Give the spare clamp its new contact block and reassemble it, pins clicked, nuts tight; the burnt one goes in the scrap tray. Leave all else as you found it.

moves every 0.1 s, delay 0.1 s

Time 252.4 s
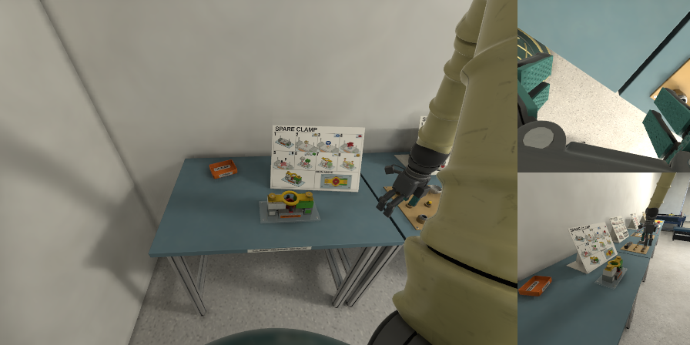C539 R623636373500600499592500539112e578474333

hold
R499499500 B500500505
B499500518
B498500535
R497499501 B497500550
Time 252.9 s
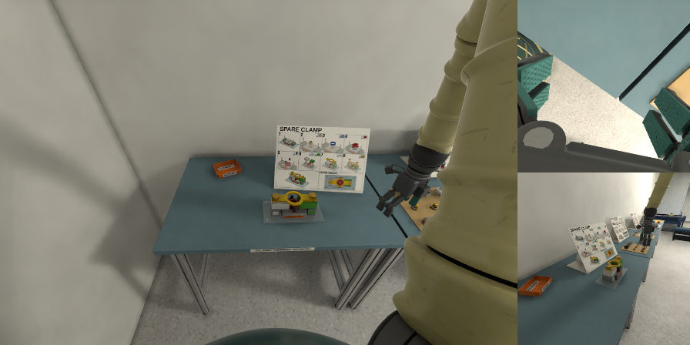C539 R623636373499600500592501539112e580474332

B497500560
B497500566
R499500500 B496500567
B496500562
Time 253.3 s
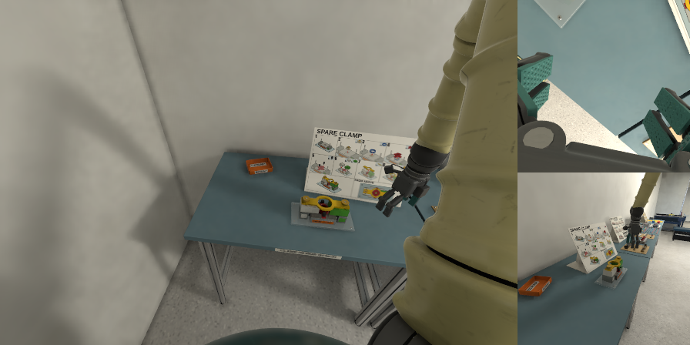C539 R622636373500600499592501539112e581474331

B497500552
B498500538
R501499499 B499500520
R502500498
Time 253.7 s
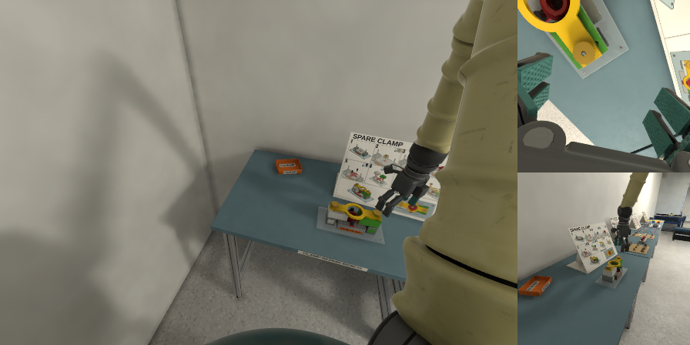C539 R623636374500600499592500539112e579474333

R502500498
hold
hold
R499499500500501500500
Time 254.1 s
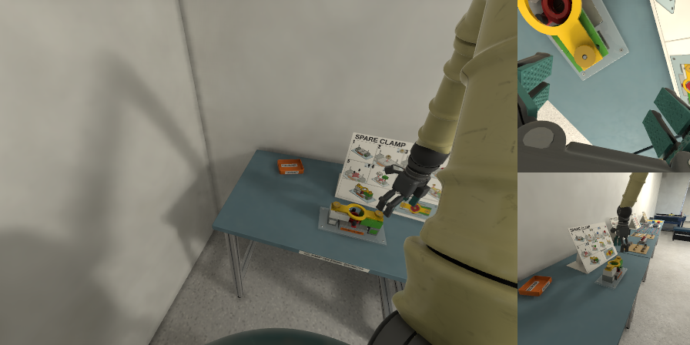C539 R623636373500600499592501539112e578474333

R499499500500507500500
R499499500500516500500
R497498501500530499500
R496498502500543499500
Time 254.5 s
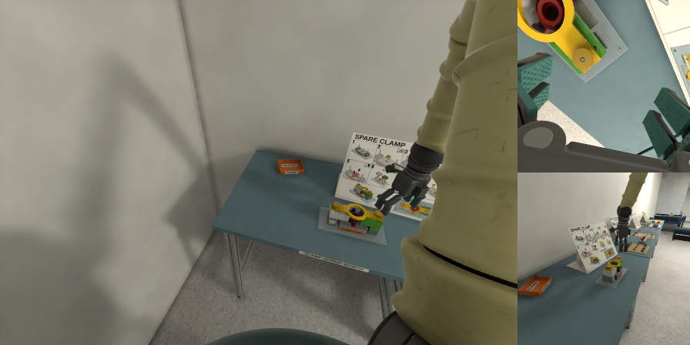C539 R622636373500600499597500523112e576475334

R496497502500551500500e460510521
R496497502501554500500e456514523
R496497502500555500500
R495497503500555500500
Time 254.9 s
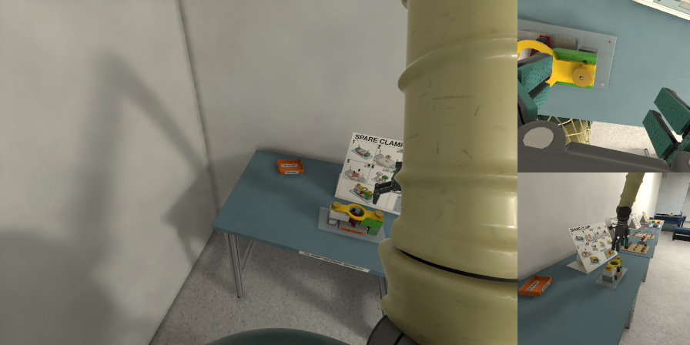C539 R621635375500600500586500449112e559479343

R494497503500555500500
R495497502500555500500e455527522
R496498502500555500500e457529521
R496498503500555500500e462529518
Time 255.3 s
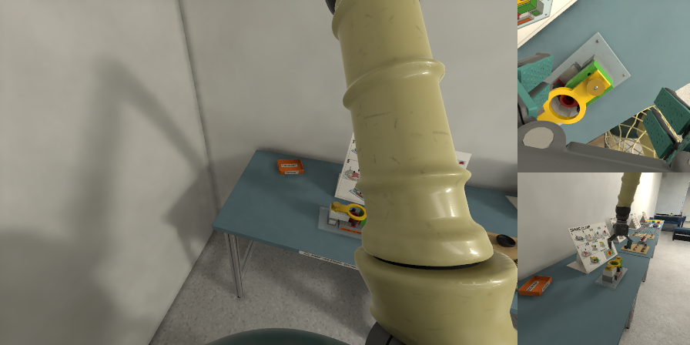C539 R619633376500600500520500402112e540489352

R496497503500556500500e465529516
R497497502500556500500e468529515
R496497502500554500500
R496498502500553500500e475527511
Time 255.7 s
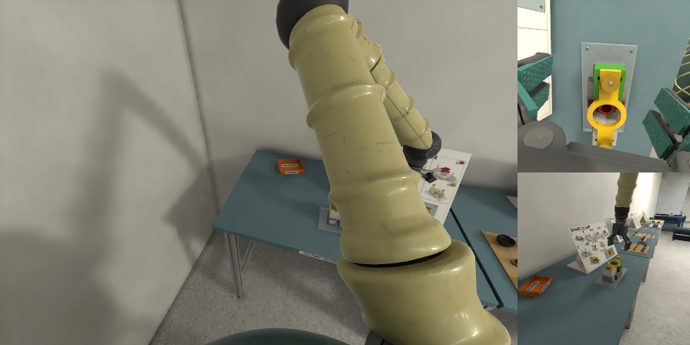C539 R618632377500600500440500420112e524501359

R497498502500553500500e476526510
R496497502500553500500
R496497502500552499500e481521506
R496497502500549499500e482523506
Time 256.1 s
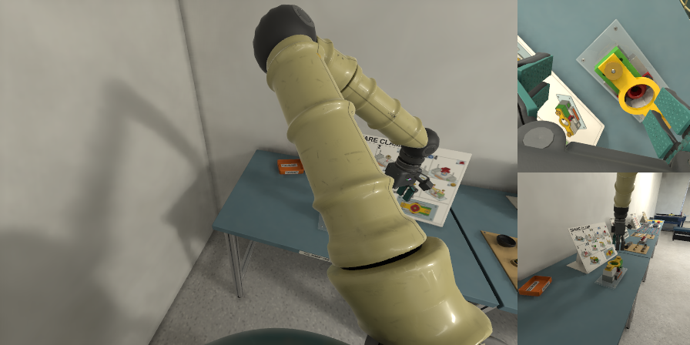C539 R616631378500600500401500487112e514512363

R497498501500538500500e488517504
R498499501500525500500
R500499500500512500500
hold
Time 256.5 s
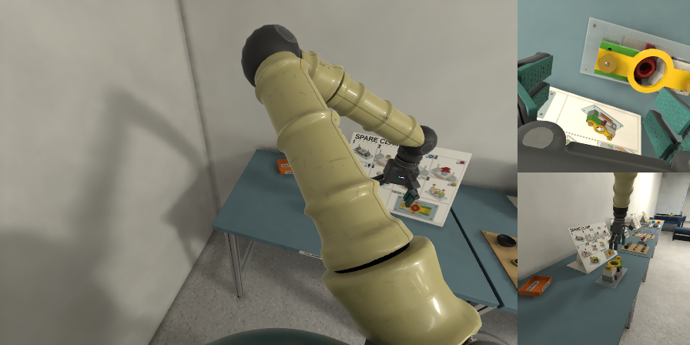C539 R615630379500600500407500536112e508519365

R499500499500500500500
hold
hold
hold
R498506496501500500460
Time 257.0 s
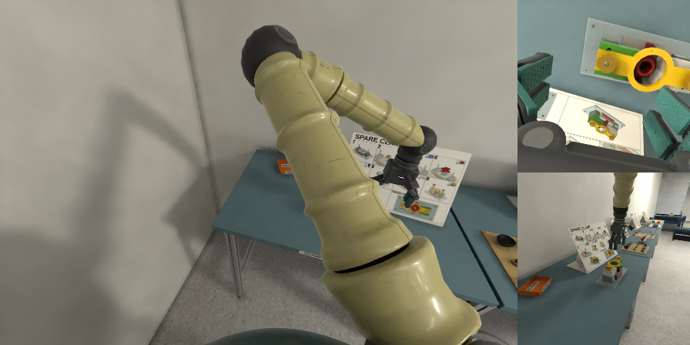C539 R615630379500600500407500537112e508519365

R497513492501500500460
R496518491500500500460e500508505
R496521492500500500460e500511506
R497522496500500500466e503510506
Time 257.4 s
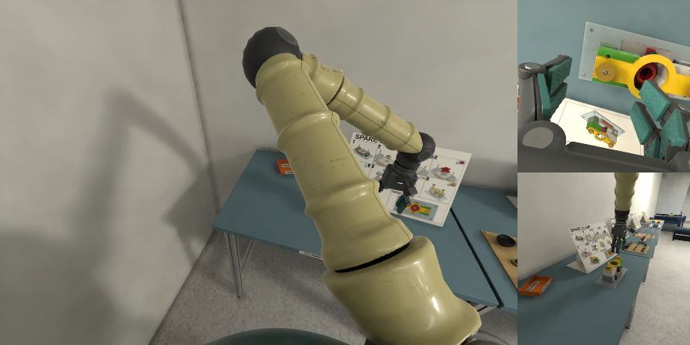C539 R614635377500600500407500537071e508521366

R499519498e504510506
R500514500
R499510500
R499504500
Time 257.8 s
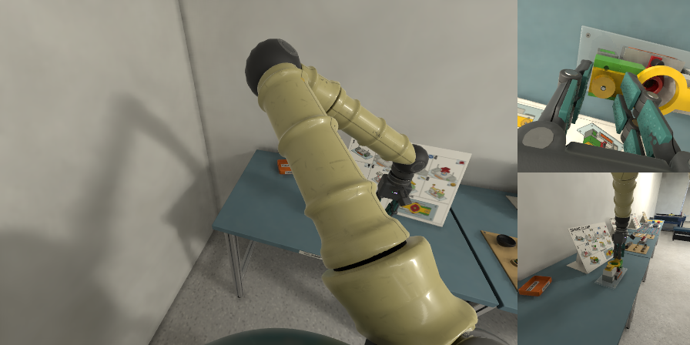C539 R613643376500600500407500537038e509525369

R500501499
hold
R500500500500500500476
hold
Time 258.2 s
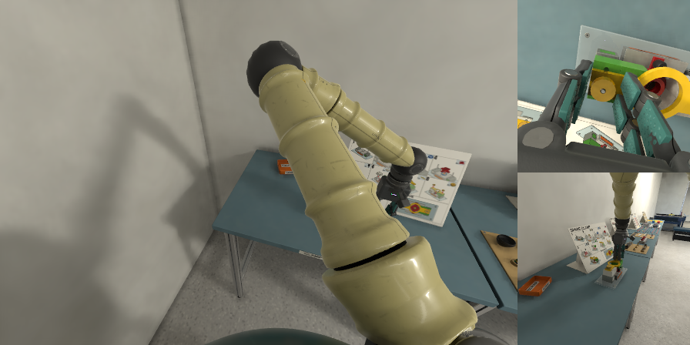C539 R613645376500600500407500537038e510526369

hold
hold
hold
hold
R499499500501479500500e503494498
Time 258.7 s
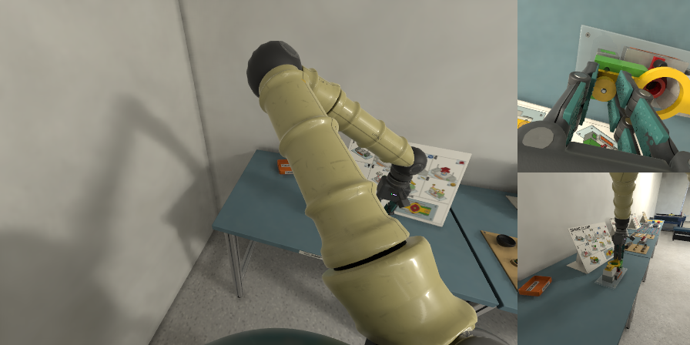C539 R613645376500600500407500536024e510526369

R499499500501456500500
R499499500500447500500e509484496
R499499500500446500500e509485496
R499499500500446500500
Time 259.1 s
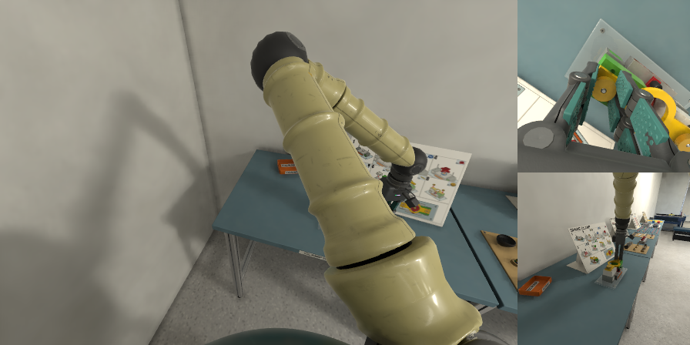C539 R613645376500600501401501487024e512521368

R499499500500447500500e512483495
R499499500500447500500
R499499500500446500500e514481494
R499498500500446500500
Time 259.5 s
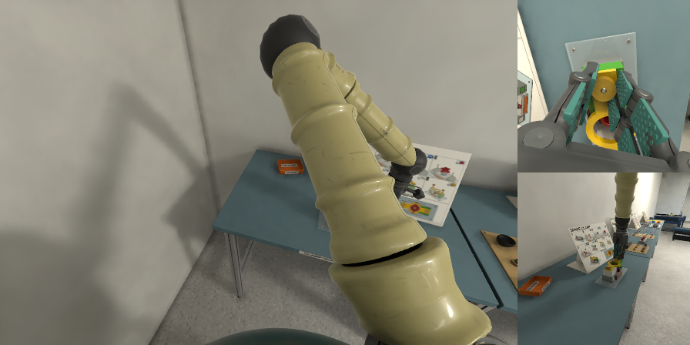C539 R614645376501600501440501420024e518514366

R499498500500447500500e518479492
R499498500500447500500
R499498501500446500500e522477490
R499498501500445500500
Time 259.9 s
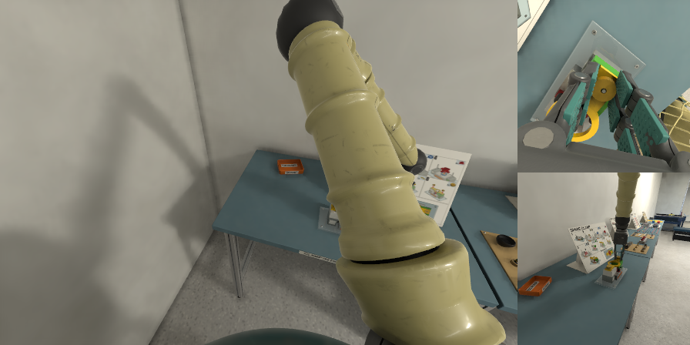C539 R614645375501600501515500401024e526506363

R499498501500443500500e529475486
R499498501500442500500
R499498501500441500500e536473482
R499497501500441500500
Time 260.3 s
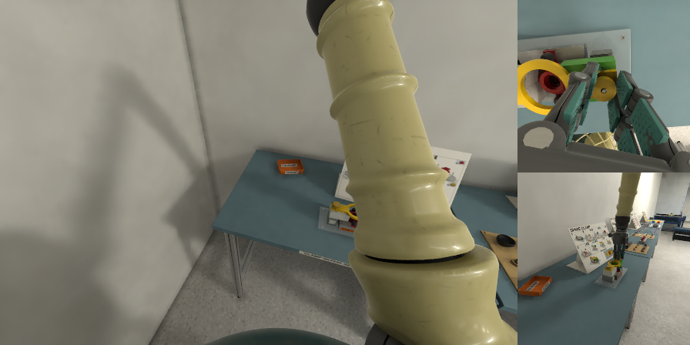C539 R613645375501600500583500445024e538495357

R499497501500441500500e541475480
R499497502500441500500
R499497502500442500500
R499497502500442500500e543483477
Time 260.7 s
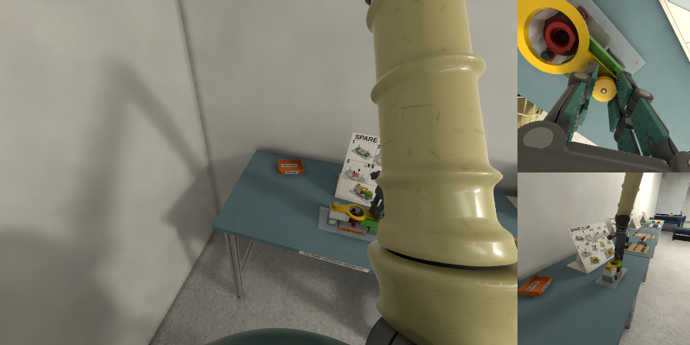C539 R613645375501600500596499529024e555485350

R499497502501441501500e541485478
R499497502501444501510
R499497502501463501508
hold
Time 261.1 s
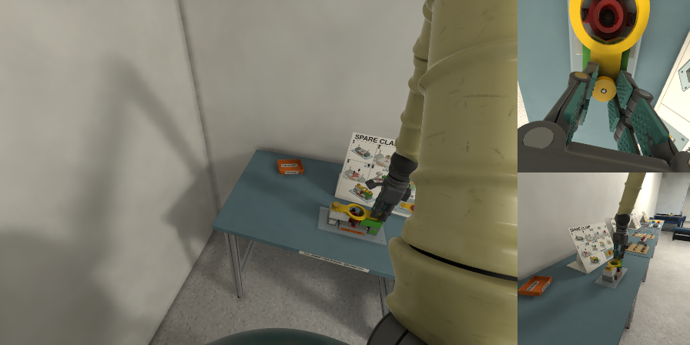C539 R613645375501600500541500591027e571480342

R499499500500498500500
R500499500500503500500
R500499499500522500500
R501500499500545500500
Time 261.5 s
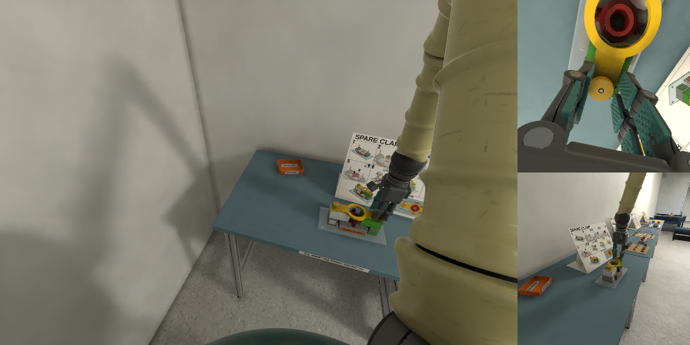C539 R613645376500600500531500595032e574479340

R500500499500557500500e463511519
R498500500500559500500e458514521
R498500500500559501500e455518521
R499500499500559501500
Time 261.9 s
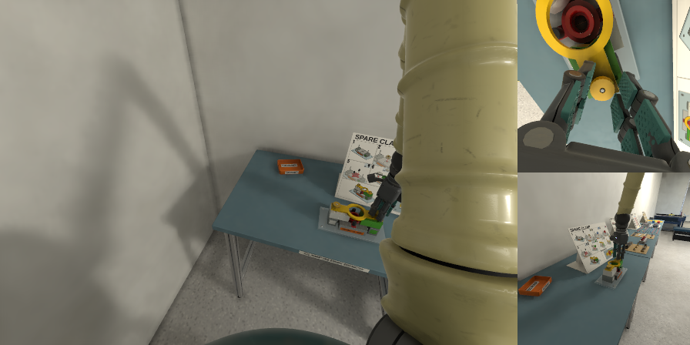C539 R613645375500600500588500548032e560483347

R500500499500558500500e456523521
R500500500500558500500
R499501500500558500500e461527519
R499501499500557500500
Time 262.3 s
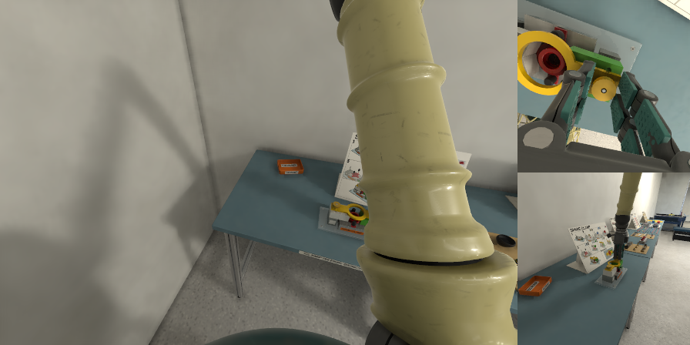C539 R613645376500600500593500463032e541493356

R500500499500556500500e468526514
R500499499500556500500e472525512
R500500499500555500500e475525511
R500500499500554500500
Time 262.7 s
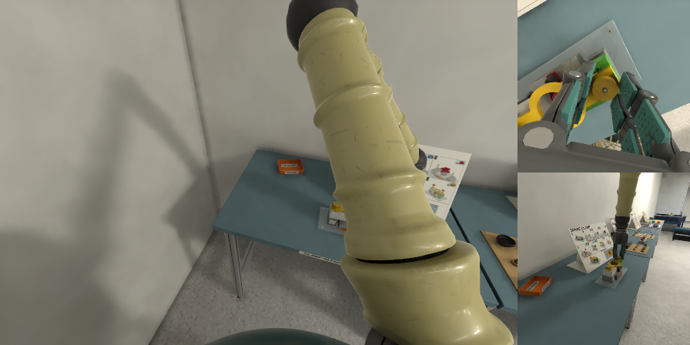C539 R613645376500600500534500406032e527504362

R500500499500554500500e481522509
R500500500500554500500e482522508
R500500500500554500500e484520507
R500500499501554500500e486517505
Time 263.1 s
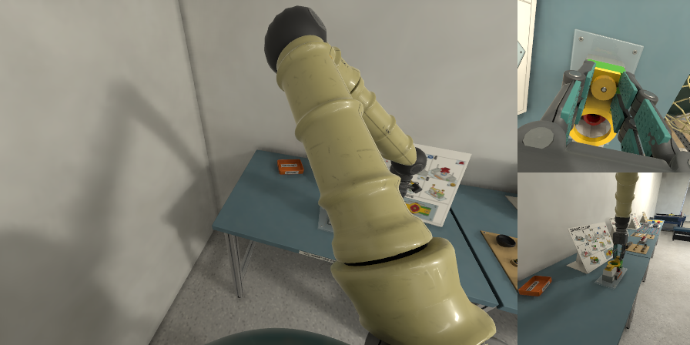C539 R613645376500600500455500411032e518514366

R500500499501553500500
R500500499500552500500e489517505
R499500500500552500500e488518505
R499500500500552500500e489517504
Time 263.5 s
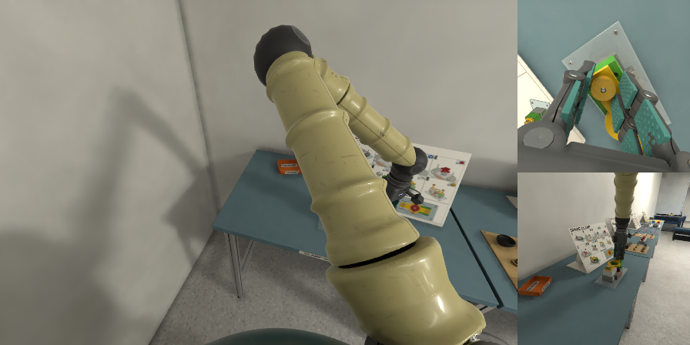C539 R613644376500600501405500469032e513521368

R500500500500552500500
R500500499500551500500e493513503
R500500499500551500500e492514503
R499500499500551500500
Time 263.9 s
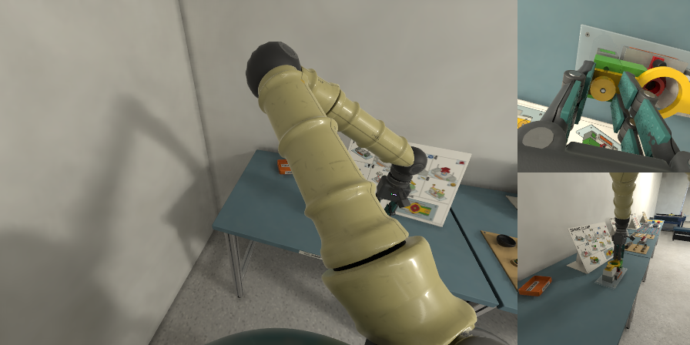C539 R613645376500600500410500545032e509527369

R500500500500551500500e494513503
R500499500500549500489
R500500500500533500500
hold
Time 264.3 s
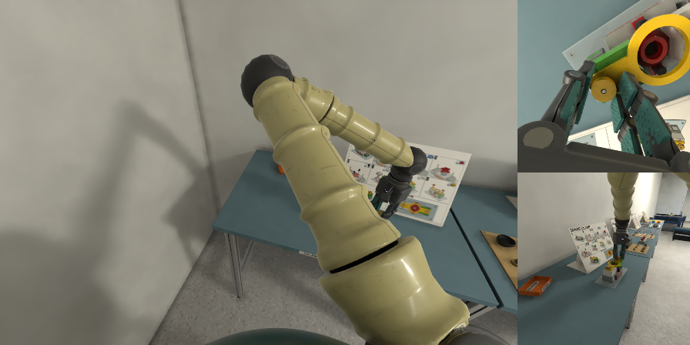C539 R613645376500600500465500594030e506532370

hold
hold
R499500499500500500495
hold
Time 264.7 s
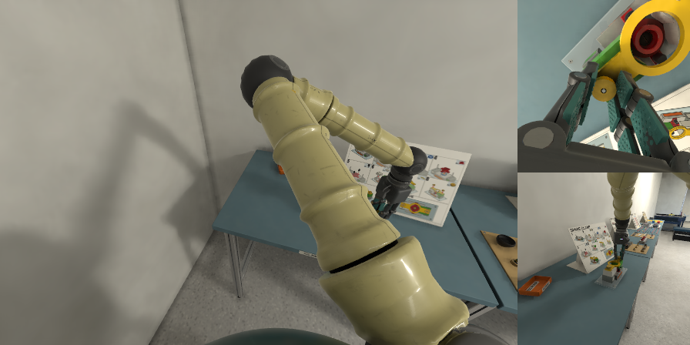C539 R613645376500600500476500597025e506532370

hold
R499499499500478500500e500498499
R499499499500457500500e503495499
R499499499500449500500
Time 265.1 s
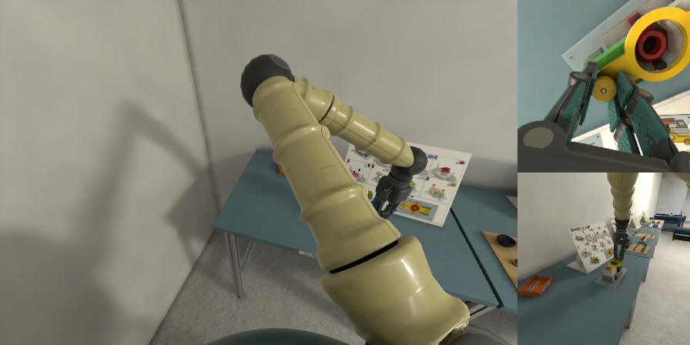C539 R613644376500600500456500590024e506532370

R499499500500448500500e507487497
R499499500500448500500e506488497
R499499500500448500500e507488497
R499499500500448500500
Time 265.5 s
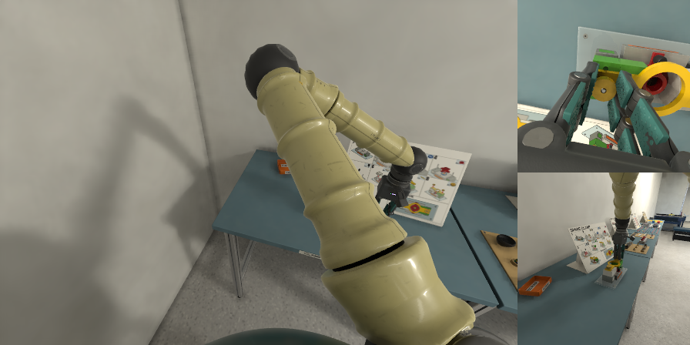C539 R613645376500600500406500535024e509527369

R499499500500448500500e509485496
R499499500500448500500e509485496
R499499500500447500500e510485496
R499499500500446500500
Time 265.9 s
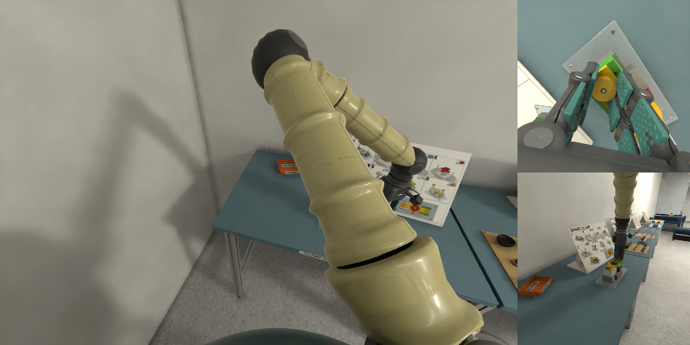C539 R613645376501600500408501460024e513521368

R499499500500446500500e513482494
R499499500500446500500e514482494
R499499500500446500500e516479493
R499499500500446500500e518479493
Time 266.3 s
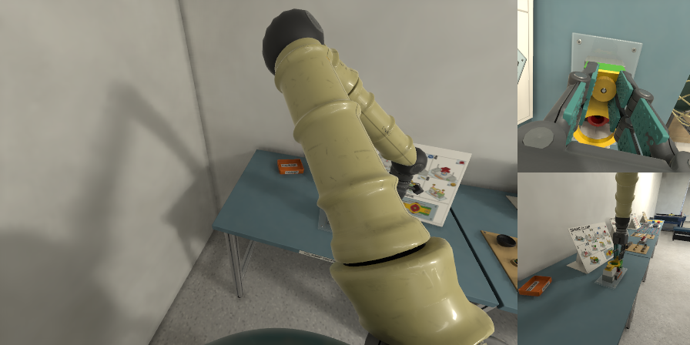C539 R614645376501600500465501406024e518514366

R499499500500446501500
R499499500500446501500e522478491
R499498501500446500500
R499498501500445500500e526475487
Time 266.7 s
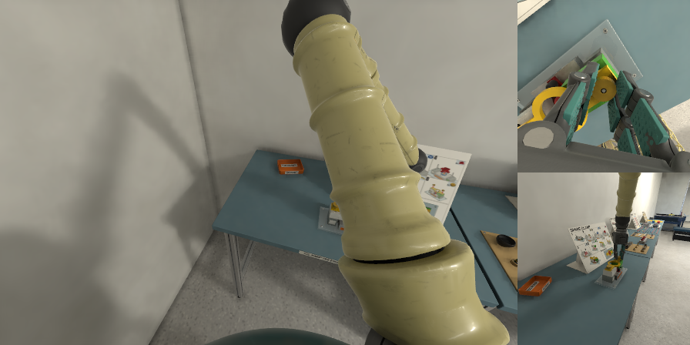C539 R613645376500600500543500410024e526505362

R499498501500444500500
R499498501500443500500e534473484
R499498501500442500500
R499498501500441500500e541474480
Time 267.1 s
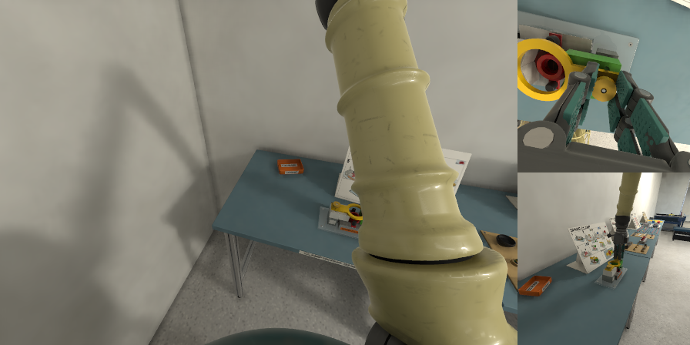C539 R613645375501600500596499472024e539494357

R499497501500441500500
R499497502500441501500e545478478
R499497502501441501500e545481478
R499497502501440501500
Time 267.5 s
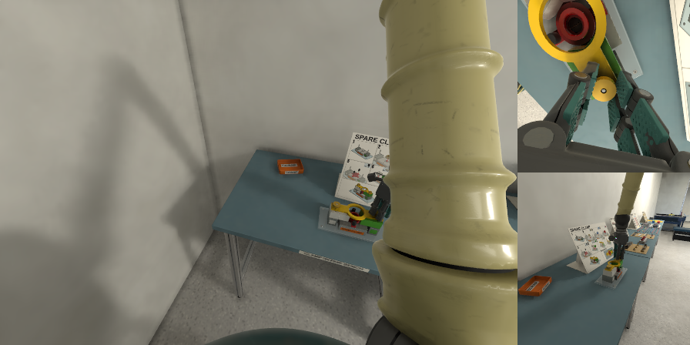C539 R613645375501600499583500556024e556484349

R499497502501443500510
R499497502501463500508
R499497501501486501500
hold
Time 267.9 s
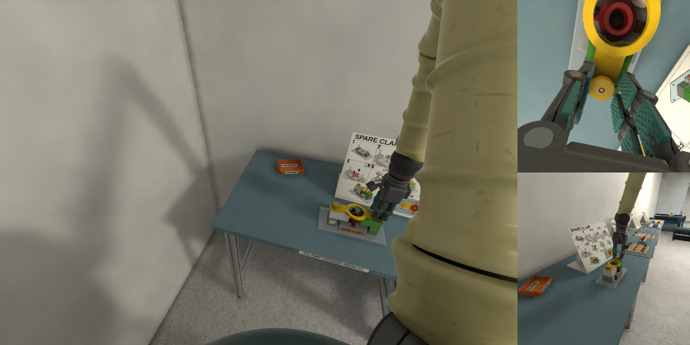C539 R613644376501600500530499595033e571479341

R501500499500503500500
R501500499500523500500e484505509
R500500499500545501500
R498500500500557501500e460513520
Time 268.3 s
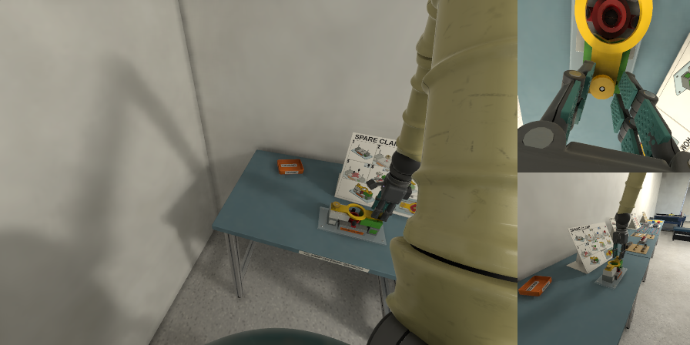C539 R613644376500600501551499586032e570479342

R498500500500559500500
R499500500500559500500e453520522
R499500499500559500500
R500500499500559500500e457525521
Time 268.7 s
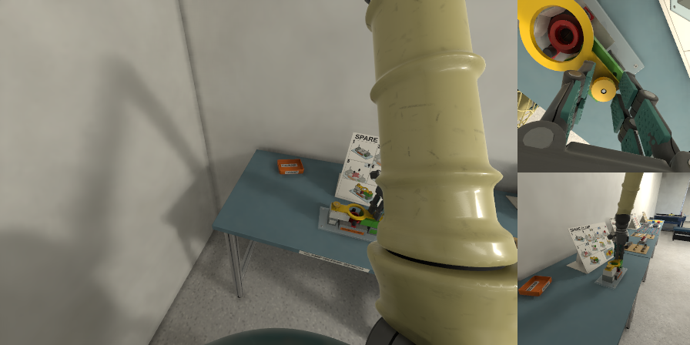C539 R613644376500600501599500515032e552486350

R500500500500558501500
R499500500500557501500e464527518
R500500499500557500500
R499501499500556500500e470527513
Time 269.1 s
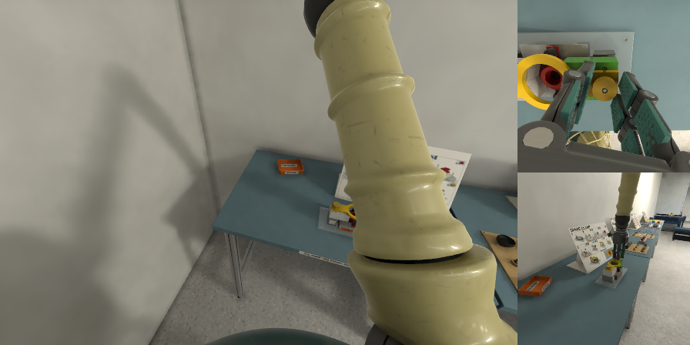C539 R613644376500600500576500435032e535497358

R500500499500554500500
R500500499500553500500e477524510
R500500499500553500500
R500500499500554500500e482521508
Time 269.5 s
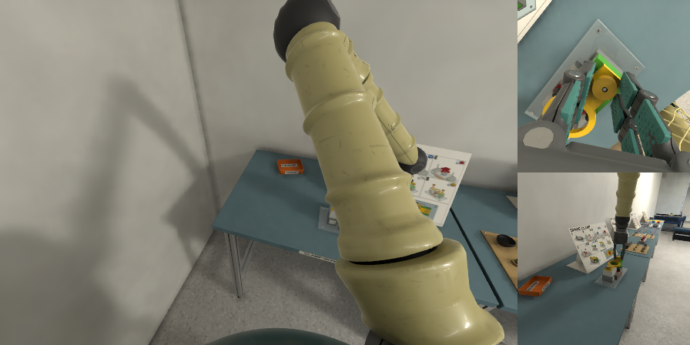C539 R613644376500600500505500400032e523507363

R500500500500554500500e483520507
R500500500500554500500e485521507
R500500500500554500500e487519506
R500500499500553500500e488517505
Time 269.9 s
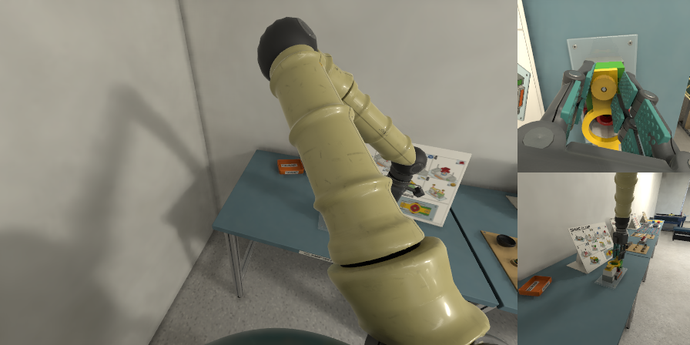C539 R613644376500600500431500428032e516517366

R499500499501552500500e490516504
R499500499501552500500e490515504
R500500499500552500500
R500500500500552500500e492514503
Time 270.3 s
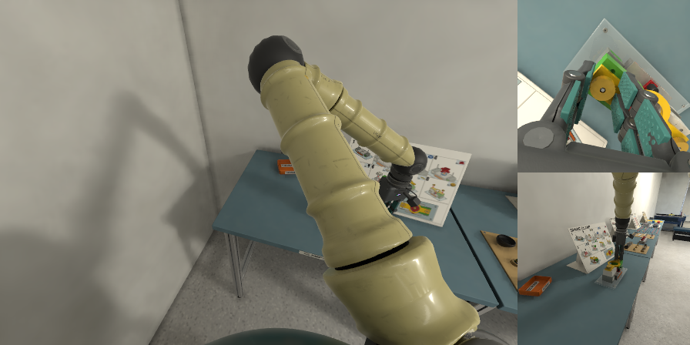C539 R613644376500600501400500497032e511524368

R500500500500551500500e491515503
R500499500500551500500e492514503
R500499499500551500500
R499500499500551500500e494511502
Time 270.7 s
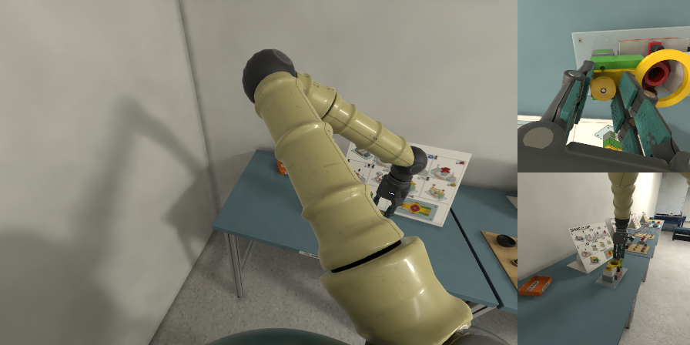C539 R613644376500600500426500567032e508529370

R500500499500550500489e493512502
R500500500500535500500
hold
hold
